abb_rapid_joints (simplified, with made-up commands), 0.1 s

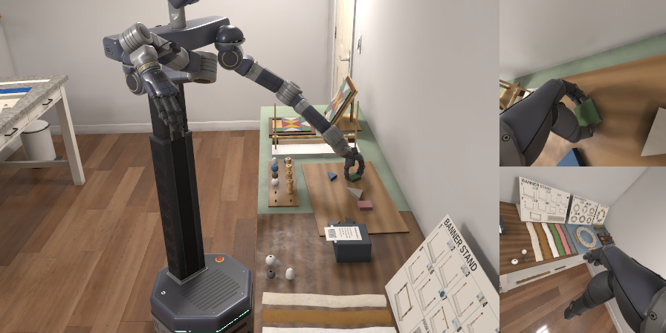R joints -8 107 63 75 -64 -101 -55, 546 -403 537, 3 0 -100, 100 -9 3, 96, tips 15 -12 123, 21 106 124, 4 106 125, -13 107 122, -28 104 102. L joints 46 54 -88 47 21 -70 100, 552 457 28, 0 -1 -100, -19 -98 1, 45, tips 15 -16 125, 24 -76 125, 6 -76 125, -10 -40 61, -21 -39 55. Torso joints 758. Base. Camera 1588 -1064 1009, -66 59 -46, 68 73 -4
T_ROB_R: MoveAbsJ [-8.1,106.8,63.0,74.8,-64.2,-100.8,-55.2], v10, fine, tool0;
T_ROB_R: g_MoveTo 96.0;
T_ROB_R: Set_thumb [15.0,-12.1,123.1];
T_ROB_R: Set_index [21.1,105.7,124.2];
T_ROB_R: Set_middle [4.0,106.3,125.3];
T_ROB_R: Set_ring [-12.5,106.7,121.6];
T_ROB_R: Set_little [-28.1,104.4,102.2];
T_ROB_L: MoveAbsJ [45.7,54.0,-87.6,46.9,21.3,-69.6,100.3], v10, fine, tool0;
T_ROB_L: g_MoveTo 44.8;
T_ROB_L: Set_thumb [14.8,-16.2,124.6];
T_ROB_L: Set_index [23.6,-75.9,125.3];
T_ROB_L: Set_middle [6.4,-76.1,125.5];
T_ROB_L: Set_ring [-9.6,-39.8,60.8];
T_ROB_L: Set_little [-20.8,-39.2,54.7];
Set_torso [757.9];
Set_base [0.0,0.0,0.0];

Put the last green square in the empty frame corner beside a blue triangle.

T_ROB_R: Set_thumb [14.9,-12.0,123.1];
T_ROB_L: MoveAbsJ [46.3,54.3,-87.4,48.2,21.4,-70.6,100.1], v60, fine, tool0;
T_ROB_L: g_MoveTo 29.8;
T_ROB_L: Set_thumb [15.3,-28.4,123.2];
T_ROB_L: Set_index [22.9,-69.7,124.6];
T_ROB_L: Set_middle [6.2,-69.8,124.2];
T_ROB_L: Set_ring [-9.6,-39.9,58.7];
T_ROB_L: Set_little [-20.6,-39.3,53.2];
